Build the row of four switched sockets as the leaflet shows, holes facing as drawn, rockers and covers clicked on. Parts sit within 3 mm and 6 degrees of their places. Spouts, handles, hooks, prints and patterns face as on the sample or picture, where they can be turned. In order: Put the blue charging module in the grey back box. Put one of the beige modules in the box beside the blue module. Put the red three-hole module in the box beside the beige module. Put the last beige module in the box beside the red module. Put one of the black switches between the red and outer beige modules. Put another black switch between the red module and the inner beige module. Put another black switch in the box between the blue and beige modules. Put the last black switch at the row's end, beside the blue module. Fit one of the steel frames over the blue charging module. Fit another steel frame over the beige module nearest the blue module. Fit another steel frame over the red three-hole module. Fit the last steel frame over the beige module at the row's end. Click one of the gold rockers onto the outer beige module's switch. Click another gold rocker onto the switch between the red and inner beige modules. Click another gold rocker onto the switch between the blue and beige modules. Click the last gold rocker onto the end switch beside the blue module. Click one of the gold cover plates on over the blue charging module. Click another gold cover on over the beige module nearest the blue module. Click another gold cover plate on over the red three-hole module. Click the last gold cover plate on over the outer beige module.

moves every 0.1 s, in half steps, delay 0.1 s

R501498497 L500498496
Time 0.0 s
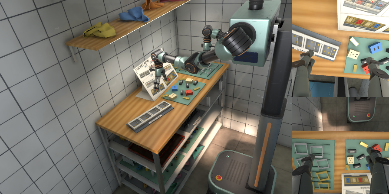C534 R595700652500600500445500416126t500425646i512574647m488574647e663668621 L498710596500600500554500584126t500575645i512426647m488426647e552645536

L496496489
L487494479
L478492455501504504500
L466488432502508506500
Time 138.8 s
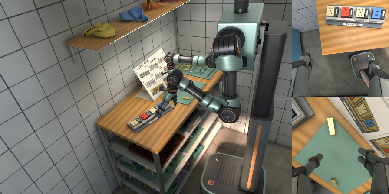C534 R520731625500600501479500598089t500446646i512553647m488552647e592670591 L503698505473596513572511568126t500575645i512426647m488426647e580678462

R551498542501508502500
R568498557499512503500
R579500569500518504500
R584500574500522504500
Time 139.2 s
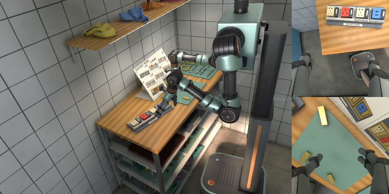C534 R530731633499600500483499599089t500446646i512553647m488552647e601673596 L503698505473596513572511568126t500575645i512426647m488426647e580678462

R586500575501524504500
R588498575501524504500
R587498573500524504500
R585498574500524504500
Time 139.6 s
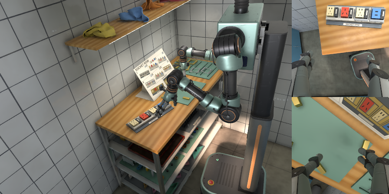C534 R548731649497600501500499600089t500446646i512553647m488552647e619673609 L503698505473596513572511568126t500575645i512426647m488426647e580678462

R585498574501526504500
R585498574501526504500
R586498575502524506500
R585500574502524506500
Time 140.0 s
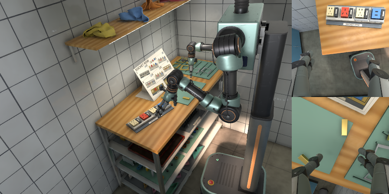C534 R565731665494600503519499598089t500446646i512553647m488552647e637666622 L503698505473596513572511568126t500575645i512426647m488426647e580678462

R585498574501524504500
R585498574503524503500
R585502572503524503500
R584506570503524503500
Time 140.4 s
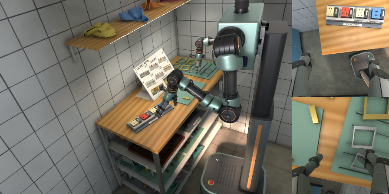C534 R583731681491599505536498593089t500446646i512553647m488552647e651654633 L503698505473596513572511568126t500575645i512426647m488426647e580678462

R575518563501520504500
R561530551501512504500
R541534533503506501500
R521530515
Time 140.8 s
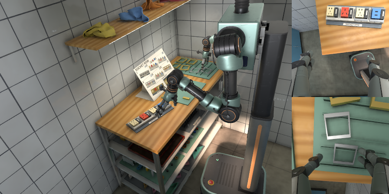C534 R599735695490599508549498587089t500446646i512553647m488552647e656647637 L503698505473595513572511568126t500575645i512426647m488426647e580678462

R508520503
R502510499
R501504497
R501500497
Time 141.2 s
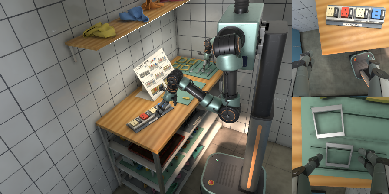C534 R602740697490599509549498587089t500446646i512553647m488552647e653650636 L503698505473596513572511568126t500575645i512426647m488426647e580678462

hold
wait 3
R499496496
hold
hold
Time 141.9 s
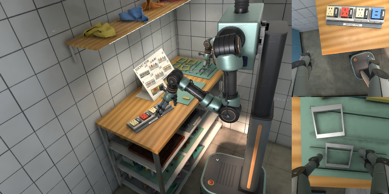C534 R602740697490599509549497587089t500446646i512553647m488552647e653650635 L503698505473596513572511568126t500575645i512426647m488426647e580678462

hold
R500508496501506502500t500499500i500501500m500501500
R500520494501510504500
R500526494
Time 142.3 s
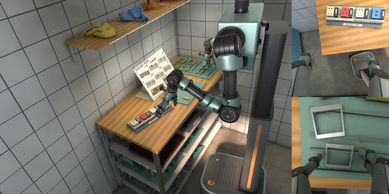C534 R601742697489599509552497586089t500446646i512553647m488553647e653650635 L503698505473596513572511568126t500575645i512426647m488426647e580678462

R500524496503502501500
R501514497
hold
hold
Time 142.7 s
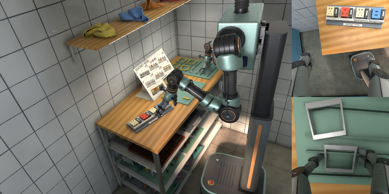C534 R601746696489599510553497585090t500445646i512553647m488553647e651653633 L503698505473596513572511568126t500575645i512426647m488426647e580678462

Rt500505500i500496500m500496500
Rt500513500i500488500m500488500
Ri500488500
Ri500495500m500495500
Rt500496500i500501500
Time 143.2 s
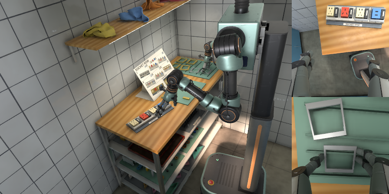C534 R601746696488599510553497585077t500452646i512547647m488545647e651653633 L503698505473596513572511568126t500575645i512426647m488426647e580678462

Rt500501500i500496500m500496500
R502500499t500506500i500491500m500492500
Rt500513500i500488500m500490500
hold
Rt500516499i500488499m500489499
R501498497m500489499
R502486495
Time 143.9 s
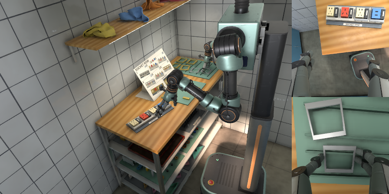C534 R601746697489599511553497585075t500451646i512545647m488543647e651653633 L503698505473596513572511568126t500575645i512426647m488426647e580678462

R501474491499502498500
R493466471493510492500
R484472450486520486500
R484494448485520484500
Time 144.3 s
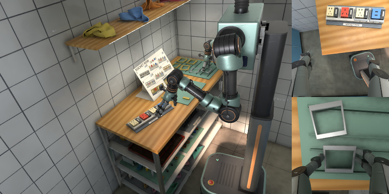C534 R601742694491599509556498583075t500452646i512545647m488543646e653651634 L503698505473596513572511568126t500575645i512426647m488426647e580678462

R486518460488516487500
R491524478
R496520491
R500510496500500500500
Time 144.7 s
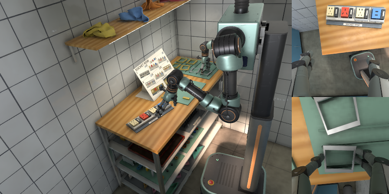C534 R598744686500600501565499576075t500452646i512545647m488543646e648656632 L503698505473596513572511568126t500575645i512426647m488426647e580678462

R503500497
hold
hold
Rt500511500i500491500m500491500
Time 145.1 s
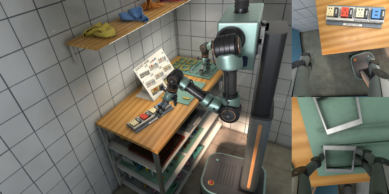C534 R598746686500600501565499576075t500452646i512545647m488543646e648657631 L503698505473596513572511568126t500575645i512426647m488426647e580678462

Rt500504500i500497500m500497500
Rt500499500i500501500m500501500
Rt500498500i500502500m500502500
Rt500497500i500503500m500503500
Rt500496500i500504500m500504500
Rt500494500i500507500m500509500
Rt500497500
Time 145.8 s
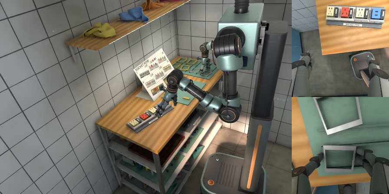C534 R598746686500600501565499576083t500447646i512549647m488547647e648657631 L503698505473596513572511568126t500575645i512426647m488426647e580678462

hold
Rm500502500
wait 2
R501496497
R501484497
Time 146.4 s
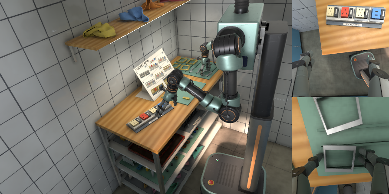C534 R598746686500600501565499576091t500445646i512554647m488554647e648657631 L503698505473596513572511568126t500575645i512426647m488426647e580678462

R501472497500496500500
R502474499500478500500
R501484497500456500500
R501490497500442500500
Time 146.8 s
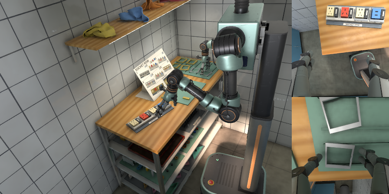C534 R598742686500600501556499583091t500445646i512554647m488554647e650655632 L503698505473596513572511568126t500575645i512426647m488426647e580678462

R503492497500434500500
R505494496500434500500
R505494496500434500500
R505494496500432500500
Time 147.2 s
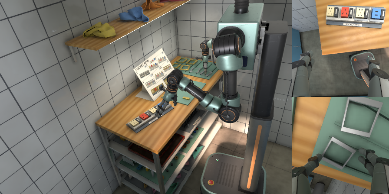C534 R598741685500600501512499599091t500445646i512554647m488554647e651654633 L503698505473596513572511568126t500575645i512426647m488426647e580678462

R505494496500432500500
R505496496500434500500
R504496494501434502500
R504498494501436502500
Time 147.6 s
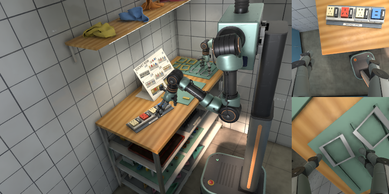C534 R599740685500600501464499593091t500445646i512554647m488554647e653653633 L503698505473596513572511568126t500575645i512426647m488426647e580678462

R507498495500440500500
R505498496500452500500
R503498497500466500500
R501496497500478500500
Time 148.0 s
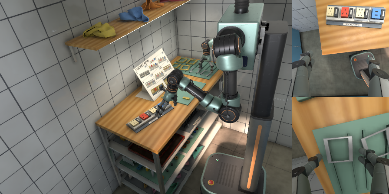C534 R600740684499600501431499572091t500445646i512554647m488554647e654652633 L503698505473596513572511568126t500575645i512426647m488426647e580678462

R501496497500486500500
hold
R501498497500498500500
hold
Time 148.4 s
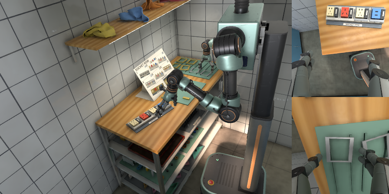C534 R600740684499600500425499566091t500445646i512554647m488554647e654652633 L503698505473596513572511568126t500575645i512426647m488426647e580678462

hold
R500504494502498499500
R499512492502494499500
R500518494
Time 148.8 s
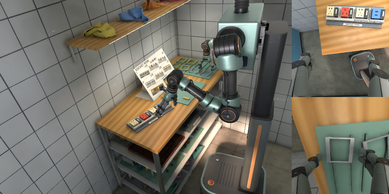C534 R600741684499600501424499565091t500445646i512554647m488554647e654652633 L503698505473596513572511568126t500575645i512426647m488426647e580678462

R501520497
R501518497
R501514497
R501508497
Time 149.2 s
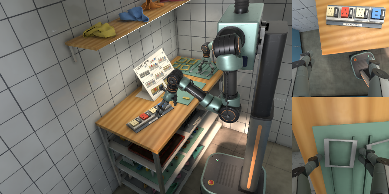C534 R600746684499600501423499563091t500445646i512554647m488554647e652655631 L503698505473596513572511568126t500575645i512426647m488426647e580678462

hold
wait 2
Rt500509500i500492500m500492500
Rt500513500i500489500m500488500
Ri500489500m500488500
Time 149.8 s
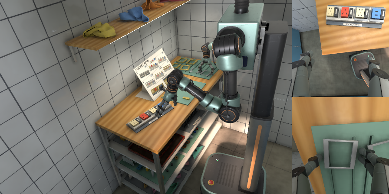C534 R600746684499600501423499563089t500446646i512553647m488553647e651656630 L503698505473596513572511568126t500575645i512426647m488426647e580678462

Rt500504500i500500499m500495500
Rt500497500i500498500m500499500
Rt500503500i500494500m500495500
Rt500509500i500489500m500491500
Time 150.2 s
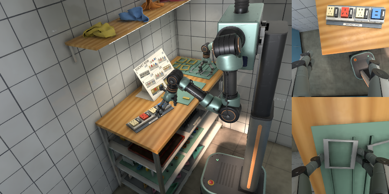C534 R600746684500600501423499563078t500451646i512548646m488545647e651656630 L503698505473596513572511568126t500575645i512426647m488426647e580678462

Rt500512500
Rt500514499i500488499m500488499
Rt500514499i500488499
R502492499m500488499
R502480499
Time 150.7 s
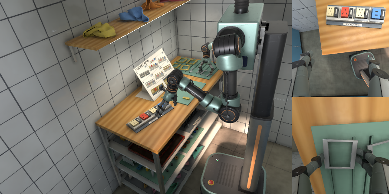C534 R600746684499600501423499563075t500453646i512546647m488544647e651656630 L503698505473596513572511568126t500575645i512426647m488426647e580678462

R500462496500504500500
R497440488501510502500
R492434475501516502500
R486442458500520500500
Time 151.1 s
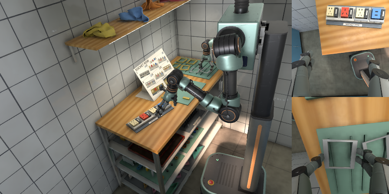C534 R599737682499600502426498567075t500452646i512545646m488544647e656651633 L503698505473596513572511568126t500575645i512426647m488426647e580678462

R483460453500520500500
R486480460500514500500
R492492475
hold
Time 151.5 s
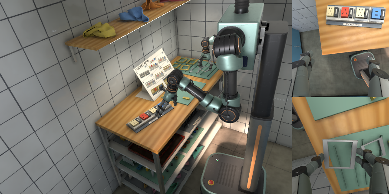C534 R596731674499600502434498576075t500452646i512545646m488544647e661646635 L503698505473596513572511568126t500575645i512426647m488426647e580678462

hold
hold
hold
B500500501
B501503508
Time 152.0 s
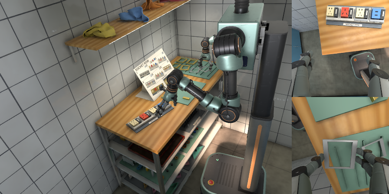C534 R596731674499600502434498575075t500452646i512545646m488544647e661646635 L503698505473596513572511568126t500575645i512426647m488426647e580678462

B502508521
R499496496 B504513536
B505518549
B505522560
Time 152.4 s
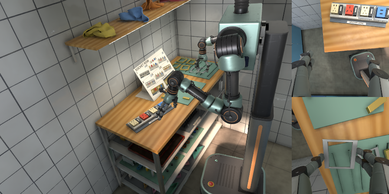C534 R586731671499600501430498572075t500452646i512545646m488544647e653646635 L502698497472595511568511572126t500575645i512426647m488426647e581678457

B506525568
B506526572
B506526573
B506525571
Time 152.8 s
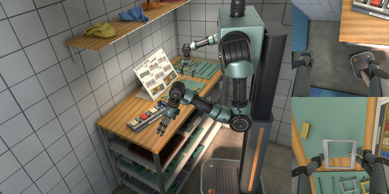C534 R550731653499600501418498557075t500452646i512545646m488544647e623646631 L501698466471596506553511584126t500575645i512426647m488426647e587678443

B506523567
B505520557
B504517547
B503512533
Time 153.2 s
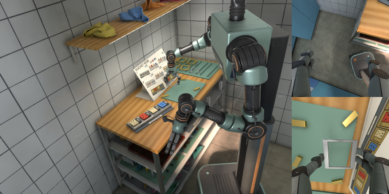C534 R518731629499600501408498540075t500452646i512545646m488544647e594646622 L507698437470596501536511593126t500575645i512426647m488426647e596678431

B502506519
hold
hold
hold
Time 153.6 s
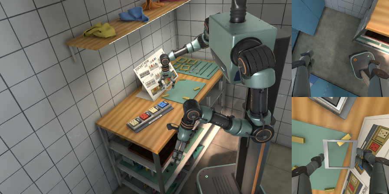C534 R509730619499600501406498533075t500452646i512545646m488544647e585646618 L511698427470595499530510595126t500575645i512426647m488426647e599678427

hold
hold
hold
R494496485
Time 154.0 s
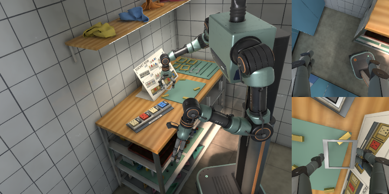C534 R509731621499600501406498534075t500452646i512545646m488544647e585646618 L511698428470596498530511595126t500575645i512426647m488426647e599678428

R484498472500502500500
R468498448500506500500
R457496429500512500500
R446496414500518500500
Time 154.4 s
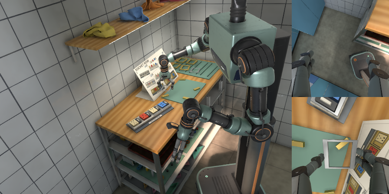C534 R506731615499600501406499535075t500452646i512545646m488544647e583652614 L511698428470596498530511595126t500575645i512426647m488426647e599678428

R443496411500520500500
R441496405501520502500
R443498406501520502500
R443498406500522500500
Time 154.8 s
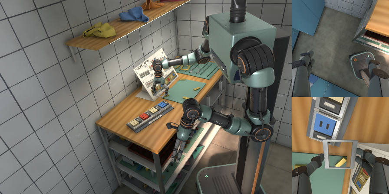C534 R493731597499600501412498548075t500452646i512545646m488544647e574666597 L511698428470596498530511595126t500575645i512426647m488426647e599678428

R441496407500522500500
R442496409500520500500
R441498407500520500500
R444500408500520500500
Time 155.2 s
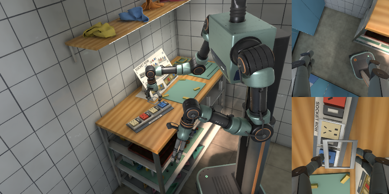C534 R480731577499600501421499561075t500452646i512545646m488544647e561673576 L511698428470596498530511595126t500575645i512426647m488426647e599678428

R445502410501520502500
R448508418501518502500
R457516431500512500500
R470522452500508500500
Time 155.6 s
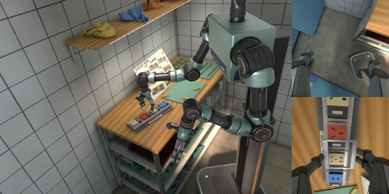C534 R468732558499600501430498572075t500452646i512545646m488544647e548671559 L511698427470596498530511595126t500575645i512426647m488426647e599678428

R486522475
R496516491
R501508497
R501502502499500503500
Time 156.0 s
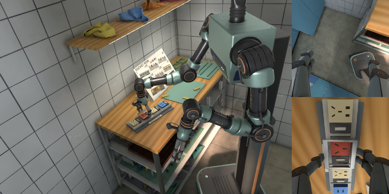C534 R464737551500600502433499574075t500452646i512545646m488544647e543669553 L511698427470596498530511595126t500575645i512426647m488426647e599678428

R501500502
hold
hold
hold
hold
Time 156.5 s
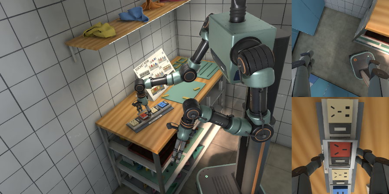C534 R463737551499600501433498574075t500452646i512545646m488544647e543669553 L511698427470596498530511595126t500575645i512426647m488426647e599678428

R503498501
R503498503
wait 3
R502504499499496498500
R500510500499494498500
